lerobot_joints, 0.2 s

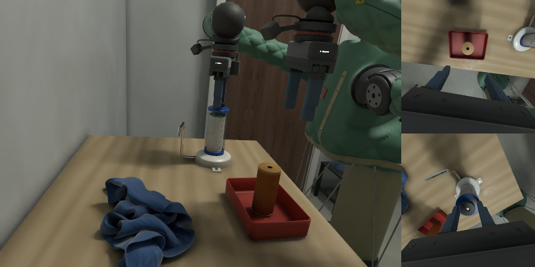R joints 107 -3 -91 87 -73 89 -72, 632 328 183, 0 0 -100, -31 -95 0, 41. L joints -13 89 39 121 103 -113 33, 511 569 231, 0 0 -100, -1 -100 0, 81. Torso joints 466. Base. Camera 728 1070 339, -7 -94 -32, -100 4 8
{"right_j1.pos": 106.8, "right_j2.pos": -2.9, "right_j3.pos": -90.6, "right_j4.pos": 87.0, "right_j5.pos": -73.5, "right_j6.pos": 89.1, "right_j7.pos": -72.1, "right_grip.pos": 37, "left_j1.pos": -12.5, "left_j2.pos": 89.1, "left_j3.pos": 39.1, "left_j4.pos": 121.2, "left_j5.pos": 103.1, "left_j6.pos": -112.8, "left_j7.pos": 32.9, "left_grip.pos": 73, "t1.pos": 466.3, "forward.pos": 0.0, "left.pos": 0.0, "turn_left.pos": 0.0}

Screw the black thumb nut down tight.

{"right_j1.pos": 104.8, "right_j2.pos": -3.0, "right_j3.pos": -88.3, "right_j4.pos": 86.9, "right_j5.pos": -75.6, "right_j6.pos": 91.4, "right_j7.pos": -98.9, "right_grip.pos": 37, "left_j1.pos": -12.5, "left_j2.pos": 89.1, "left_j3.pos": 39.0, "left_j4.pos": 121.1, "left_j5.pos": 103.2, "left_j6.pos": -112.8, "left_j7.pos": 32.9, "left_grip.pos": 73, "t1.pos": 466.3, "forward.pos": 0.0, "left.pos": 0.0, "turn_left.pos": 0.0}
